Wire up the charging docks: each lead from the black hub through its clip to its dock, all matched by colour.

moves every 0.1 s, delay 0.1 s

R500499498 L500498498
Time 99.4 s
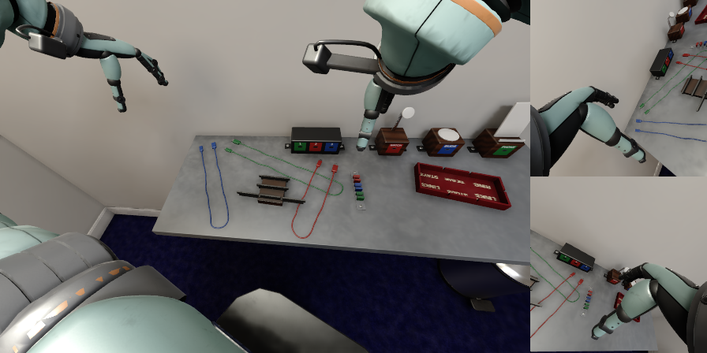C553 R538553314500600500551500586081t513490603i518589604m503590605e587499251 L438549344500600500449500414081t513510603i518411604m503410605e377546286 E531545

E490502
R501498499 E464506
R501498499 E432512
E407516
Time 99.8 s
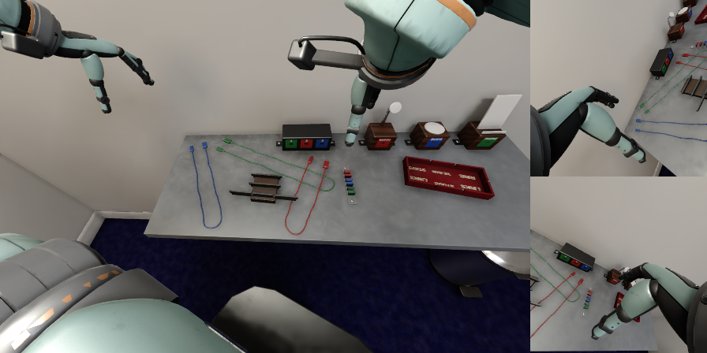C555 R527553318500600500541500591081t513490603i518589604m503590605e584499262 L424549335500600500460500408081t513510603i518411604m503410605e372545270 E524546

E400517
E414515
E444509
hold
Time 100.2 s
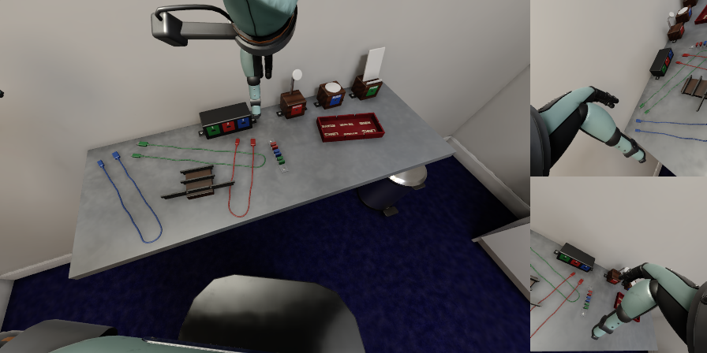C559 R493551323500600500504500600081t513490603i518589604m503590605e567498291 L391547301500600500496500400081t513510603i518411604m503410605e366544221 E502550

hold
hold
hold
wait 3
B503494505
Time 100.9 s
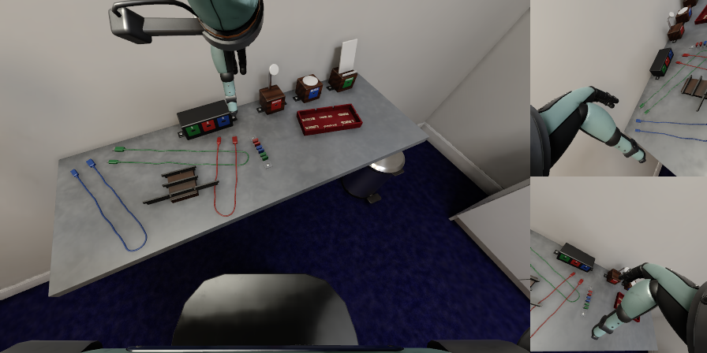C560 R490551322500600500501500600081t513490603i518589604m503590605e564497294 L389547297500600500500500400081t513510603i518411604m503410605e366544217 E500550

B509485515
B515474526
B520465535
L506497502 B526457543
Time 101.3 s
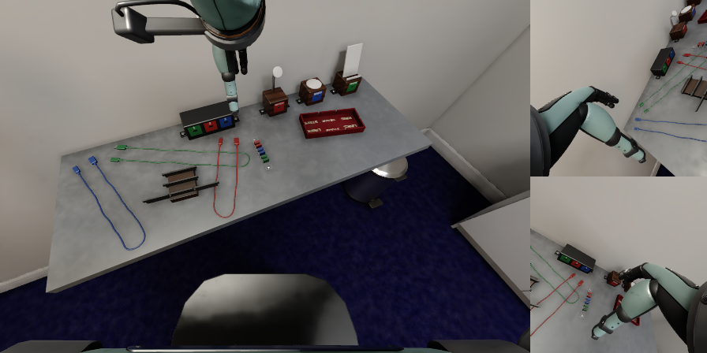C559 R491551323501600500501500600081t513490603i518589604m503590605e568498297 L390548298500600500500500400081t513510603i518411604m503410605e371543217 E500550

B530451548
B532448552
B533446554
B533447554
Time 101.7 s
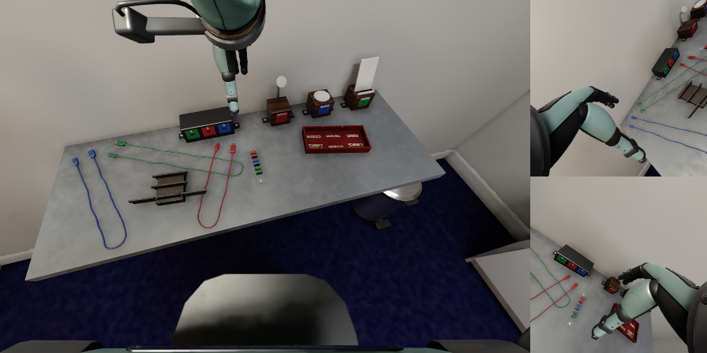C559 R490551323500600500501500600081t513490603i518589604m503590605e566498297 L389547298499600500500500400081t513510603i518411604m503410605e369543216 E500550

B531449552
B528454547
B524460539
B518469531
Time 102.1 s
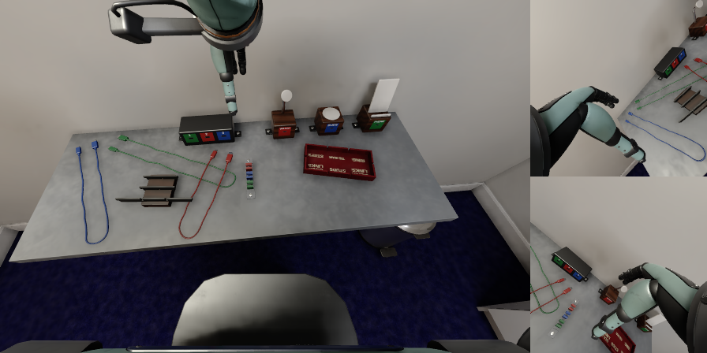C560 R489551322500600500501500600081t513490603i518589604m503590605e564497295 L388547297499600500500500400081t513510603i518411604m503410605e367544216 E500550

B512478522
B506489511
hold
hold
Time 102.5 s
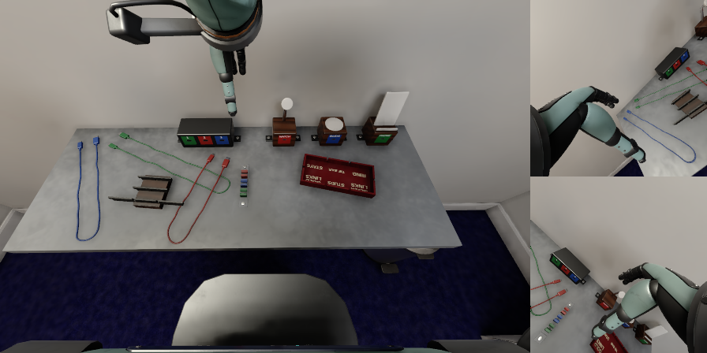C560 R489551322500600500501500600081t513490603i518589604m503590605e563497293 L388547297499600500500500400081t513510603i518411604m503410605e365544216 E500550

hold
hold
hold
hold
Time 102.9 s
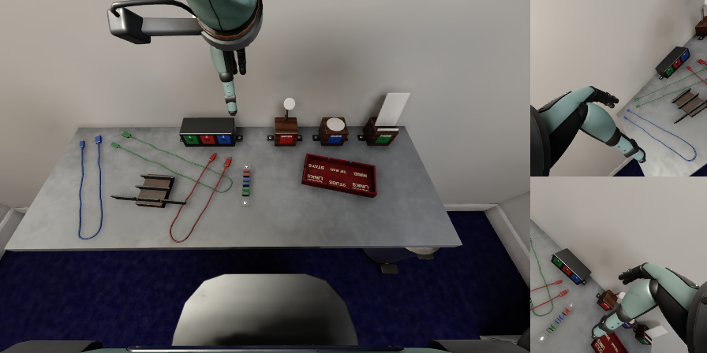C559 R490551323500600500501500600081t513490603i518589604m503590605e565498294 L389547297500600500500500400081t513510603i518411604m503410605e367543217 E500550

hold
hold
hold
hold
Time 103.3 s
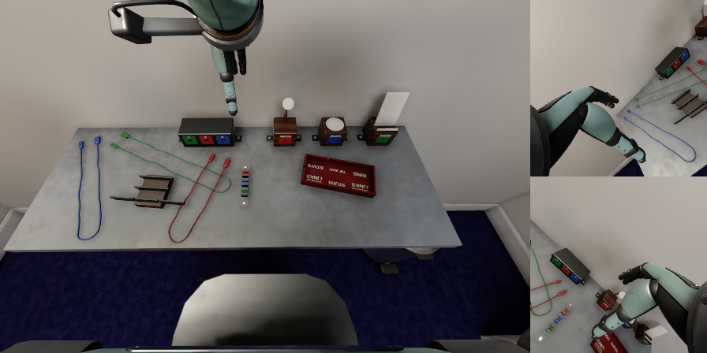C560 R490551322500600500501500600081t513490603i518589604m503590605e564497294 L389547297500600500500500400081t513510603i518411604m503410605e366544217 E500550

Rm500499500
Ri498500500m500484499
Ri496500500m500463488
Ri496500500m501453468
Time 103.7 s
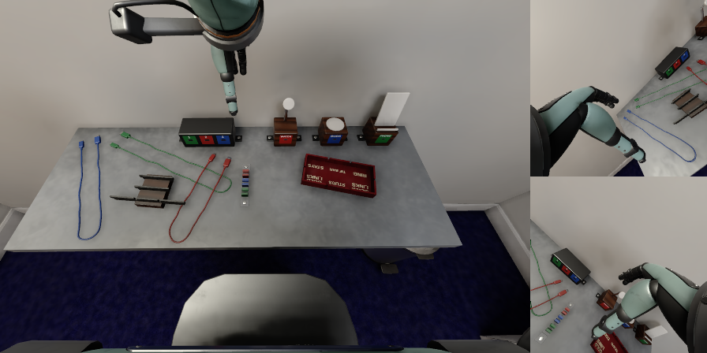C560 R490551322500600500501500600081t513490603i517589604m503580605e564497294 L389547297500600500500500400081t513510603i518411604m503410605e366543217 E500550

Ri497500500m502464463
Rm501484473
Rm501496488
Rm500499494
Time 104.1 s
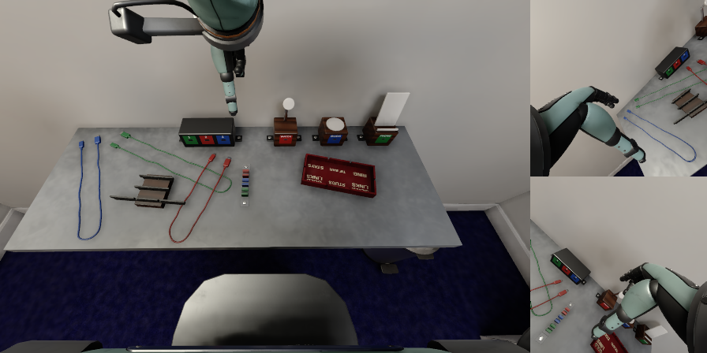C560 R490551322500600500501500600061t513490603i513589604m505537568e565497294 L389547297500600500500500400081t513510603i518411604m503410605e366544217 E500550

Rm500500496
R501499498m500500497
R498502496497500502500
R493508491493501506500e498504503
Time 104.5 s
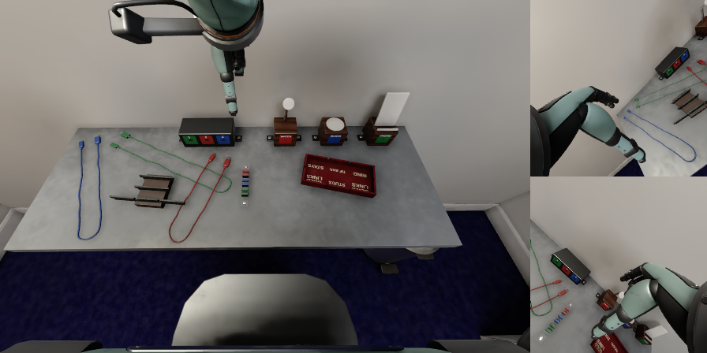C560 R490552322500600499501501600061t513489603i513589604m505537563e564498294 L389547297500600500500500400081t513510603i518411604m503410605e366543217 E500550

R488514485489503509500e496505504
R483518479485504512500e495507505
R478520472480506516500e495511507
R474521465474510519500e495513508
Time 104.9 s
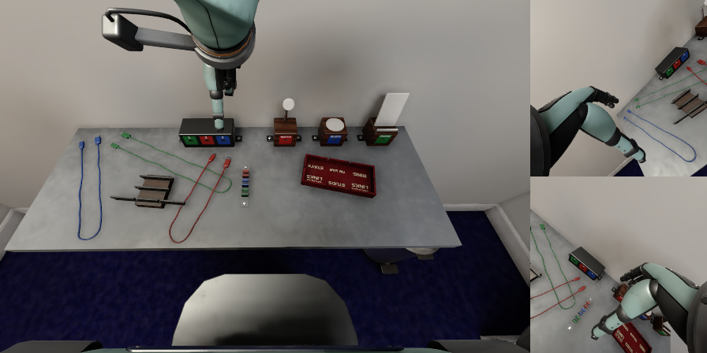C559 R482559315484597481504520598061t513489603i513589604m505537562e563501296 L389547297500600500500500400081t513510603i518411604m503410605e366544217 E500550

R470519460468514521500e494515509
R466513455462519522500e494519511
R463506453456524522500e495522512
R461498455451530520500e494524512
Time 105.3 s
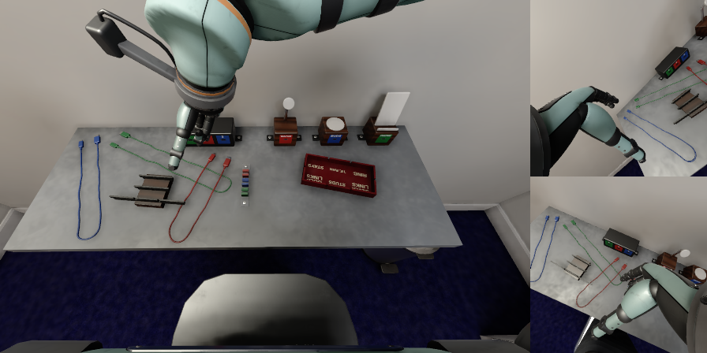C560 R467565296448567447512567573061t513489603i513589604m505537562e560508300 L389547297500600500500500400081t513510603i518411604m503410605e366543217 E500550

R460490462445535518500e493525511
R461484473440540514500e493527511
R463483486435543510500e493531511
R467485500432545506500e494532510
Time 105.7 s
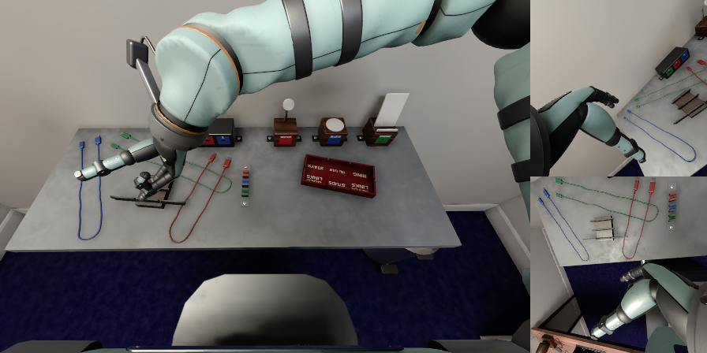C559 R448560282409505459510599490061t513489603i513589604m505537562e557519305 L389548297500600500500500400081t513510603i518411604m503410605e366544217 E500550

R473493514429547501500e494533509
R479504523428547497500
R486517528429546494500
R494530528431545492500
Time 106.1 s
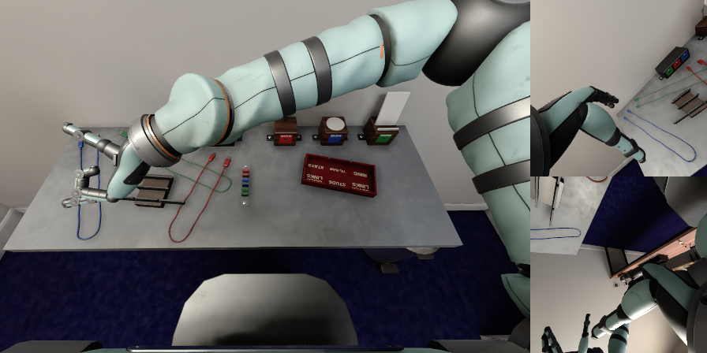C560 R436558291405500533470540414061t513489603i513589604m505537562e553530307 L389547297500600500500500400081t513510603i518411604m503410605e366543216 E500550

R503542524434544489500
R510549517439542487500
R516552508444540486500
R520551499450538486500
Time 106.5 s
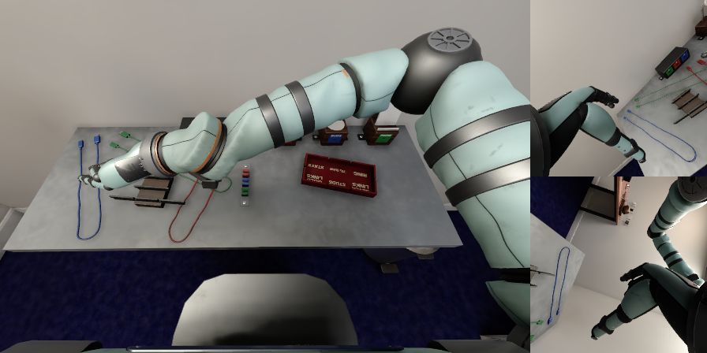C560 R439580302444562555420474446061t513489603i513589604m505537562e551542308 L389547297500600500500500400081t513510603i518411604m503410605e367543217 E500550

R522548492458534485500
R523542487465530485500e494519498
R522534484471526485500e496516498
R520527484476521487500e495512498
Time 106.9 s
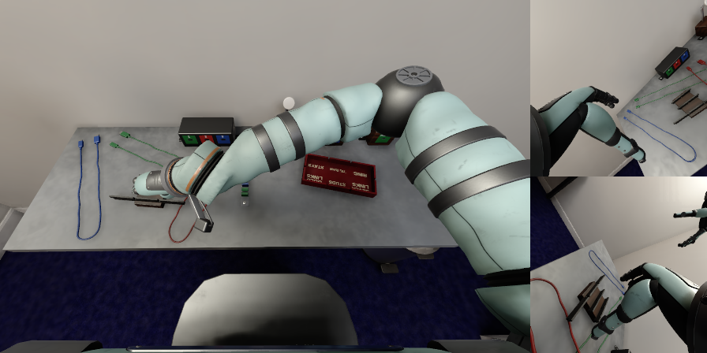C560 R449602298482595524403479509061t513489603i513589604m505537562e549551307 L389547297500600500500500400081t513510603i518411604m503410605e367543217 E500550

R516520486482516489500e496509498
R513513489488511492500e497507498
R508507492493506495500e498503499
R504502496497503498500e498502500
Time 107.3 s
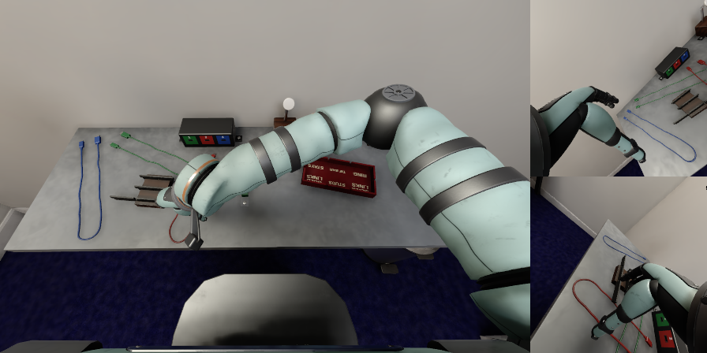C559 R456611292499600501405498533061t513489603i513589604m505537562e548555307 L389547297500600500500500400081t513510603i518411604m503410605e367544217 E500550

hold
R501498499
hold
hold
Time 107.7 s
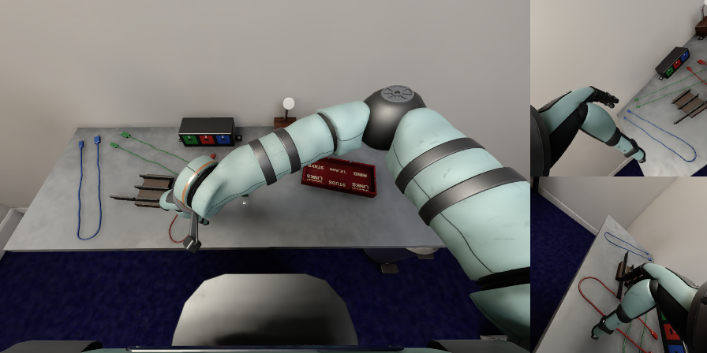C560 R456611291500600500406500534061t513489603i513589604m505537562e548555307 L389547297500600500500500400081t513510603i518411604m503410605e367543217 E500550

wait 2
R502497499
hold
R501498498
hold
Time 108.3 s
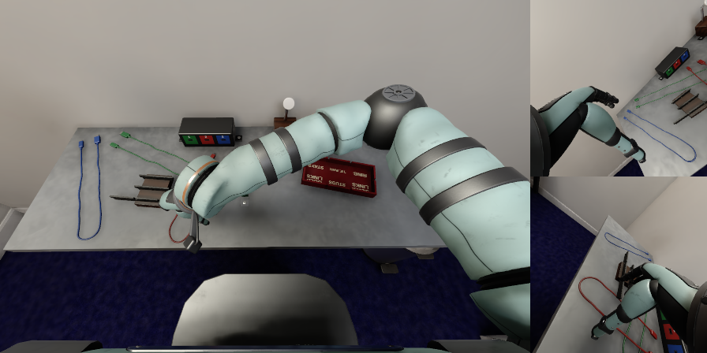C560 R456610291500600500406500534061t513489603i513589604m505537562e548554307 L389547297500600500500500400081t513510603i518411604m503410605e366543217 E500550

hold
R501500499t500504501i500497501
R501502499t500508501i500492501
R501504499t500511497i500489497
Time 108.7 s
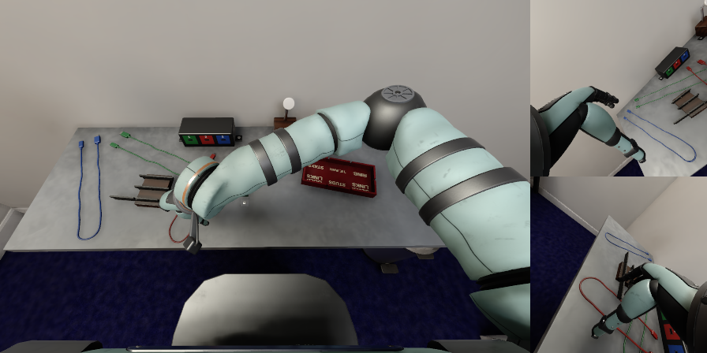C560 R456611291500600500406500534055t513493604i513585605m505537562e548555307 L389547297500600500500500400081t513510603i518411604m503410605e367543217 E500550

R500504498t500512491i500487490
R500504498t500512487i500489487
R501505498t500510489i500491490
R501505498t500511493i500491495
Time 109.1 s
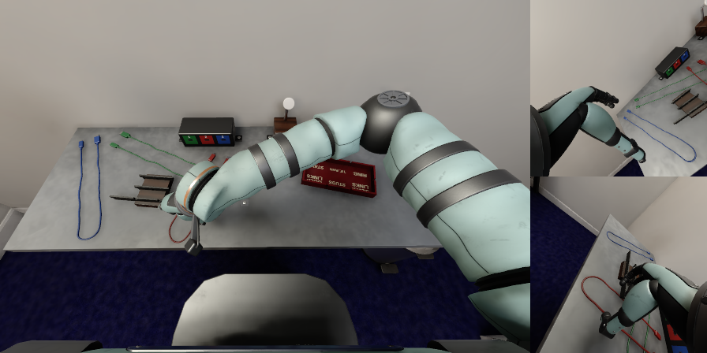C560 R456614290500600500406500534031t513509593i513569593m505537562e548557307 L389547297500600500500500400081t513510603i518411604m503410605e367543217 E500550

R500506499t501510498i501490499
R500506499t501511499i501488500
R501507498t500505500i500498499
R501507497t500508497i501492496m500500498
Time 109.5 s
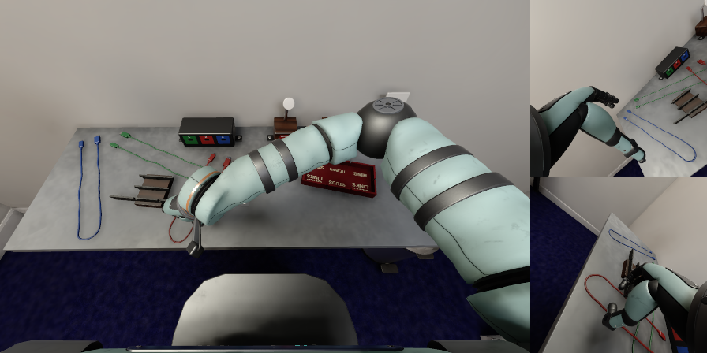C560 R456617290500600500406500534014t514520591i514557592m505537562e548560306 L389547297500600500500500400081t513510603i518411604m503410605e367543217 E500550

R500507498t500497500i500497500m501500500
R500507498t501500500i500497501m500500501
R500506498t501500501m500500501
R500505498t500503500
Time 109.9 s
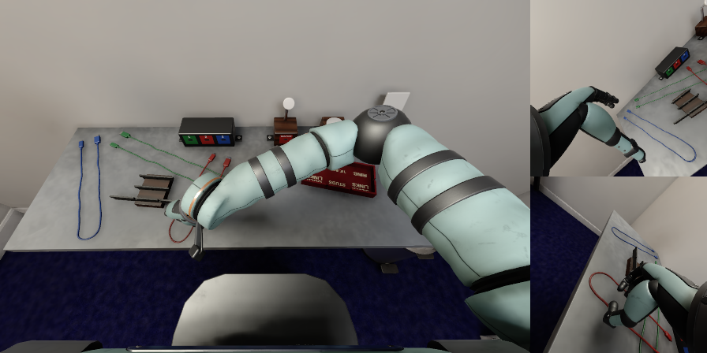C560 R456621289500600500406500534012t514521590i515555591m505536562e547562305 L389547297500600500500500400081t513510603i518411604m503410605e367543217 E500550

R501505498t500504498i501495498
R501505498t501512495i502488494m500500497
R500505499t500501501i500501501m499500500
R500504499t500498502i499505502m500500501
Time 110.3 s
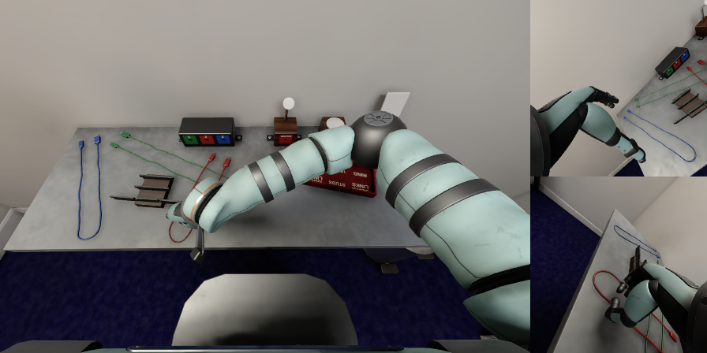C560 R455624289500600500406500534002t515528589i515550590m505536561e547565305 L389547297500600500500500400081t513510603i518411604m503410605e366543217 E500550

R501503498
R501502498
R501502498
R501504499
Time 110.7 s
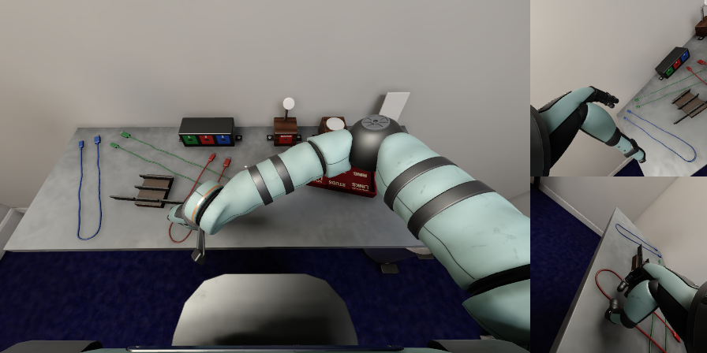C560 R455625289500600500406500534008t515525591i515554591m505536563e547566304 L389547297500600500500500400081t513510603i518411604m503410605e367543217 E500550

R501507499
R501509499
R501508499
R501504499
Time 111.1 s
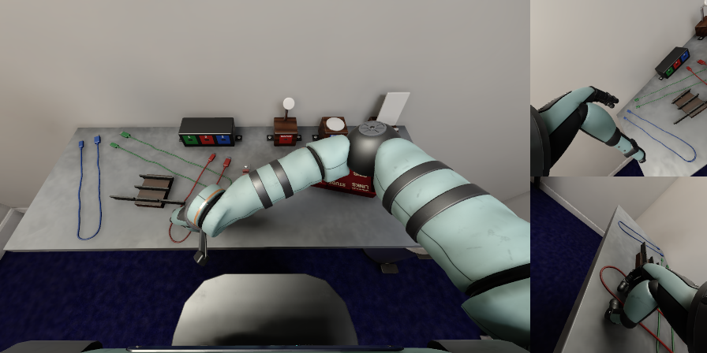C560 R455629289500600500406500534008t515524590i515554591m505536563e547569303 L389547297500600500500500400081t513510603i518411604m503410605e367543217 E500550

R501501499
Ri500500501
hold
Rt500502500i500498501
Rt500505500i500496501
hold
Ri500496501
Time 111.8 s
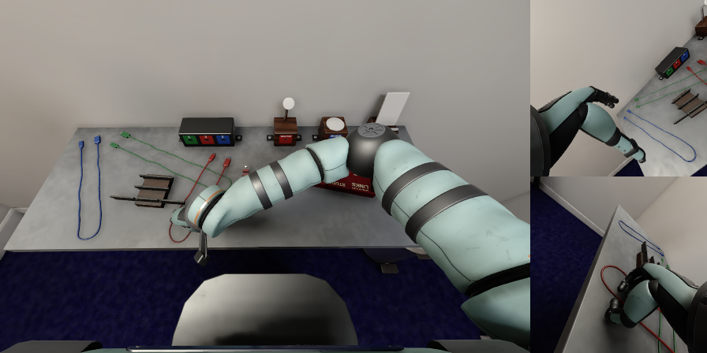C560 R455629289499600500406500534005t515527590i515552591m505536563e547569303 L389547297500600500500500400081t513510603i518411604m503410605e367543217 E500550

Ri500496501
Ri500496501
Rt500502501i500496501
Rt500503501i500496501
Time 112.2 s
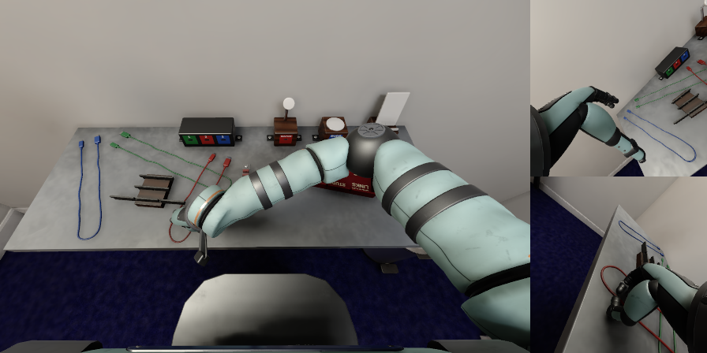C560 R455629289499600500406499534000t515529590i515548591m505536563e547569303 L389547297500600500500500400081t513510603i518411604m503410605e366543217 E500550

Rt500504500i500496500
Rt500504500i500496500
Rt500504500i500496500
Rt500504500
Rt500500499i500499500
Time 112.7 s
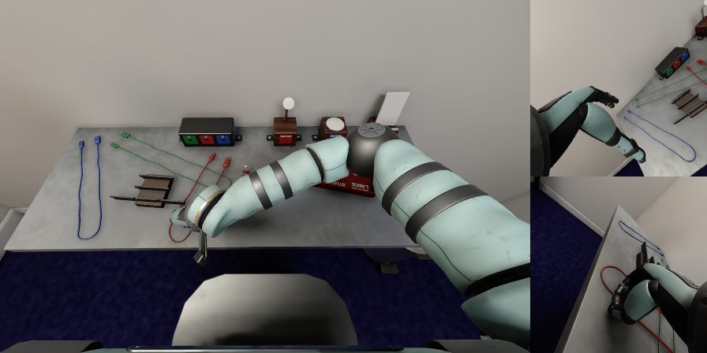C560 R455629289499600500406500534000t515532591i516544592m505536562e547569304 L389547297500600500500500400081t513510603i518411604m503410605e366543217 E500550

Rt501510494i502491494m500500498
Rt503519487i504483487m500500497
Rt504524481i505479481
Rm500500497
R502498499t504523482i505479482
R502494499m500500497
R501488499
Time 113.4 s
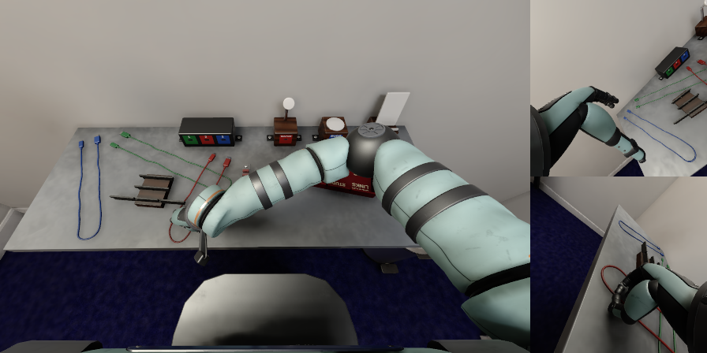C560 R455629289500600500406500534000t515533591i516544591m505537558e547568304 L389547297500600500500500400081t513510603i518411604m503410605e367543217 E500550

R501486499t504524481i505478481m500500497
R501490499
Rm500500498
Rm500500498
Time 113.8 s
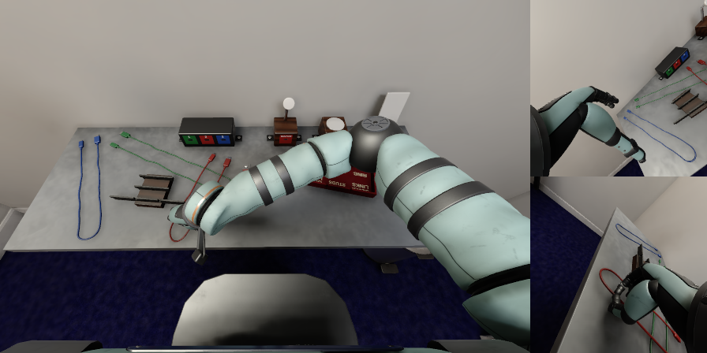C560 R455625289500600500406500534000t515533591i516544592m506537555e547566304 L389547297500600500500500400081t513510603i518411604m503410605e367543217 E500550

Ri506478480m500501498
hold
R508498497500497500500
R519496495500493500500t505525480
R531494493500490500500
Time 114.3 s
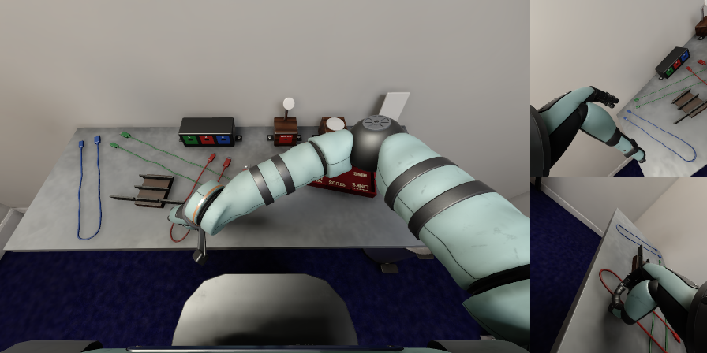C560 R458625288500600500405500531000t515533591i516543592m506538553e551565305 L389547297500600500500500400081t513510603i518411604m503410605e367543217 E500550

R540493490500487499500
R544492489500485499500e538481505
R546490491500485500500e540477503
R545487494499484500500e541471501
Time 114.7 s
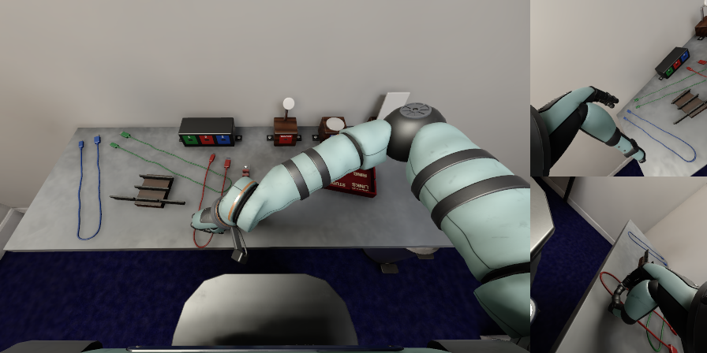C560 R475622284500600501401500512000t515533591i516544592m506538553e568558307 L389547297500600500500500400081t513510603i518411604m503410605e366543217 E500550

R544484497499483499500e539465498
R544480499500483499500e536458495
R544480500500483499500e534453492
R544481501499483499500e531456487
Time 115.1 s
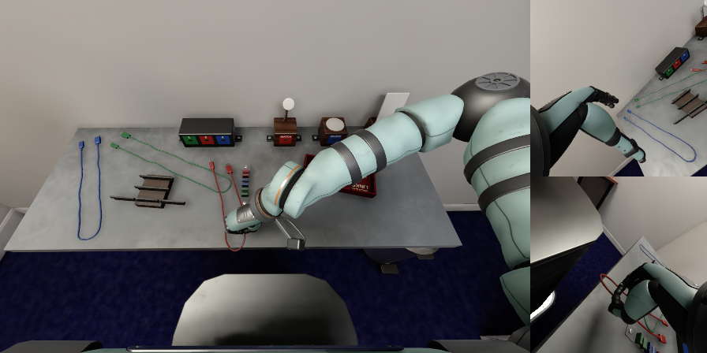C560 R494615283500600501401500487000t515533591i516544592m506538553e584542304 L389547297500600500500500400081t513510603i518411604m503410605e366544217 E500550

R544481501499484499500
R544483501499485500500
R545488502500487500500
R546493503500490499500
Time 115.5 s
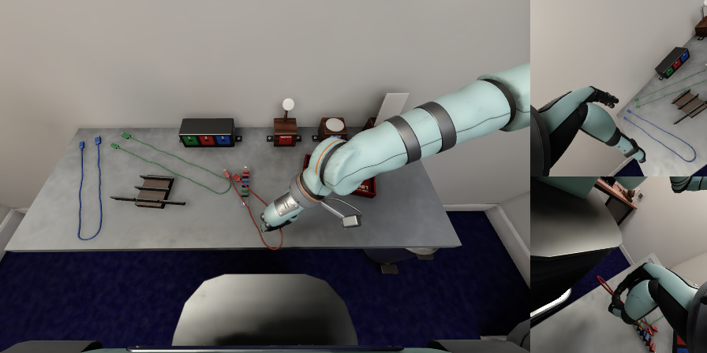C559 R513608284500600500407500464000t515533591i516543592m506538553e601531295 L389548297500600500500500400081t513510603i518411604m503410605e366544217 E500550

R547497503499493499500
R547499504499494499500
R547499505500494499500
R547499505500494499500
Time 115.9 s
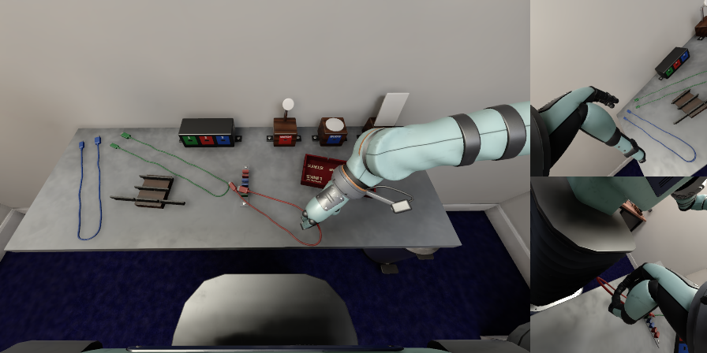C559 R532607286500600500411500454000t515533591i516543592m506538553e617533280 L389547297500600500500500400081t513510603i518411604m503410605e366544217 E500550

R548500504500494499500
R548500504500494499500
R547500505499494499500
R547500505499494500500
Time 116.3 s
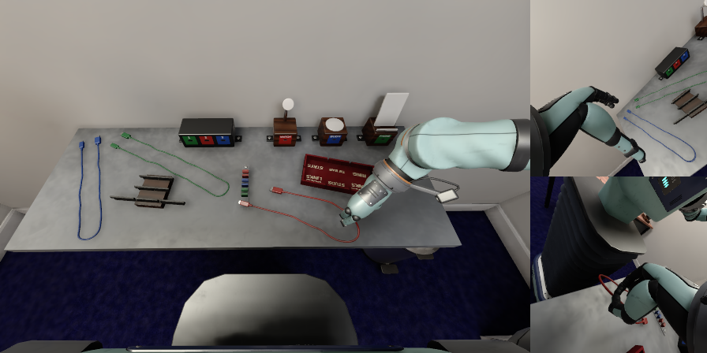C559 R553608288500600500415500447000t515533591i516543592m506538553e626532266 L389547297500600500500500400081t513510603i518411604m503410605e366544217 E500550

R547499505500494500500
R547499505500494499500
R546500505500494499500
R540500504500495499500
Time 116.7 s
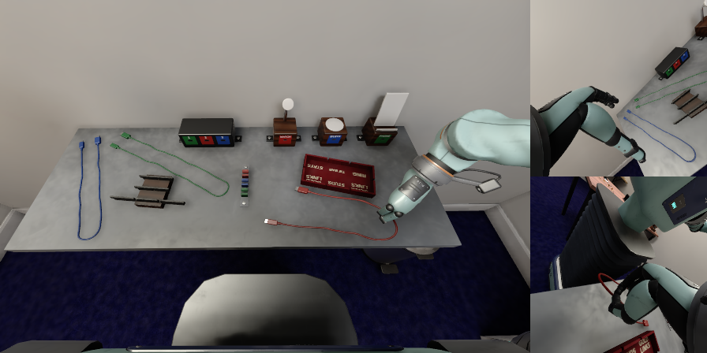C559 R573608290499600500421499439000t515533591i516543592m506538553e630530256 L389547297500600500500500400081t513510603i518411604m503410605e366544217 E500550

R532499503500496499500
R520499502
R508499500500499499500
hold
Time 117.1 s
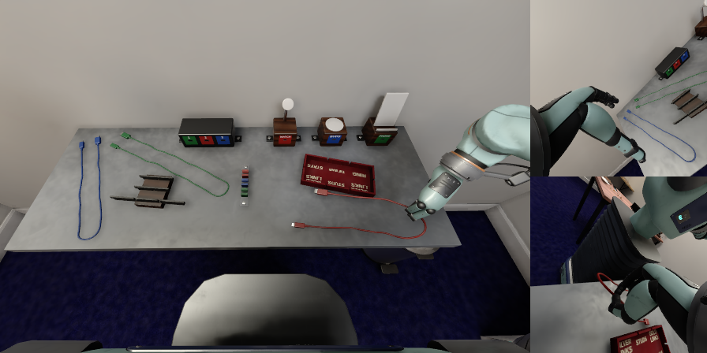C559 R584608291499600500423500436000t515533591i516543592m506538553e631530253 L389547298500600500500500400081t513510603i518411604m503410605e366544217 E500550

hold
hold
hold
Re498497503
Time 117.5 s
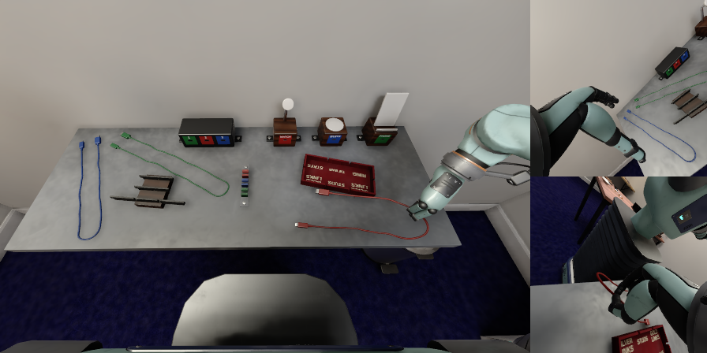C559 R584608291500600500424500435000t515533591i516543592m506538553e631530253 L389547298500600500500500400081t513510603i518411604m503410605e366544217 E500550

R500499500
hold
hold
R500499499
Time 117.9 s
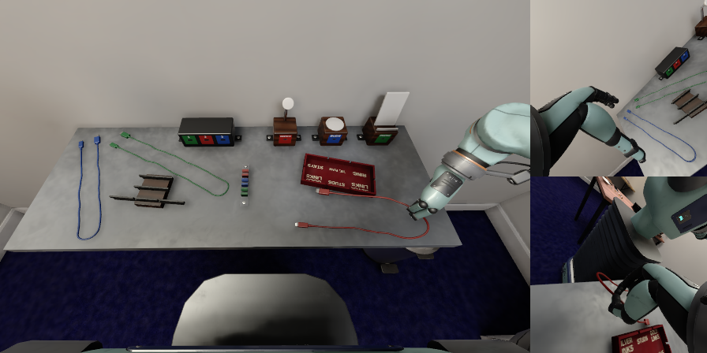C560 R584608291500600500424500435000t515533591i516543592m506538553e630528253 L389547297500600500500500400081t513510603i518411604m503410605e366543217 E500550

hold
R501497498500498500500
R503490496501493499500
R505481493502487498500
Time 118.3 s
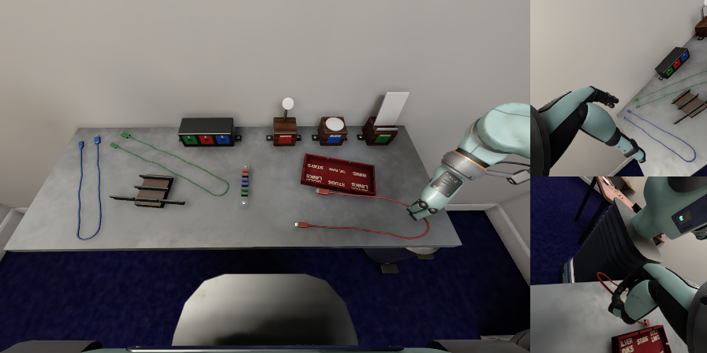C560 R585607291500600500425500433000t515533591i516543592m506538553e630528253 L389547297500600500500500400081t513510603i518411604m503410605e366544217 E500550

R507473490504482497500
R508469489505478496500
R509468488505476496500
R511472489506476496500
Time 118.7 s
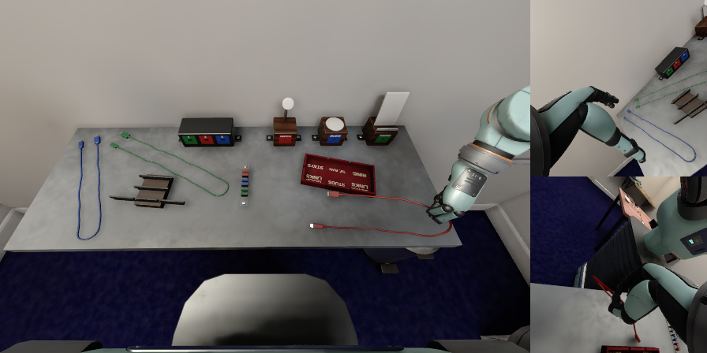C559 R588596287504600507448509415000t515533591i516543592m506538553e631524247 L389547297500600500500500400081t513510603i518411604m503410605e366544217 E500550

R516486493506476497500
R521503497504477498500
R524520501501480499500
R525532505500483500500
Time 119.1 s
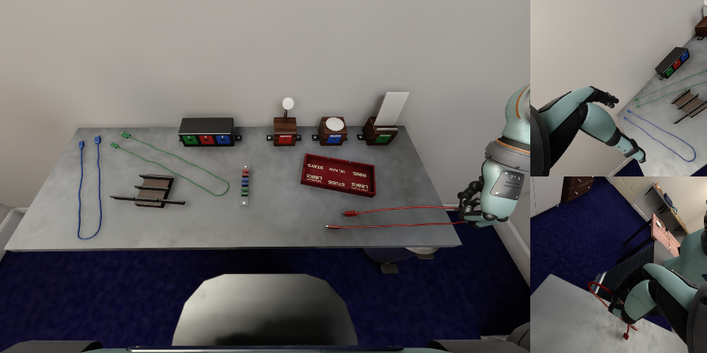C559 R595593286504599517480517403000t515533591i516543592m506538553e632524244 L389547297500600500500500400081t513510603i518411604m503410605e366544217 E500550

R524537510498487500500
R520537513496491500500
R514537518494497500500
R510538522493502500500e491518540
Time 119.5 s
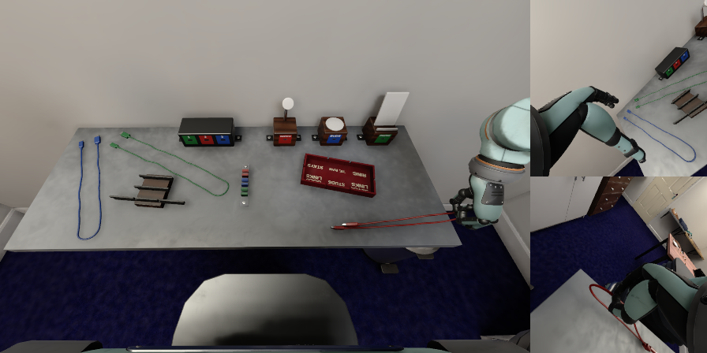C559 R605609290500599512497512401000t515533591i516543592m506538553e630530254 L389547297500600500500500400081t513510603i518411604m503410605e366544217 E500550

R508537524494504500500
R506534524495505499500
R505528519496504499500
R504520513498503500500
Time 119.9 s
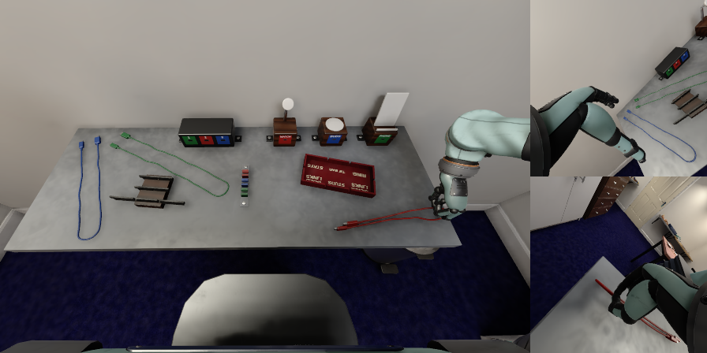C559 R608625300500600501492501400000t515533591i516543592m506538553e625539270 L389547297500600500500500400081t513510603i518411604m503410605e366544217 E500550

R501510506
R500502501i506478479
hold
hold
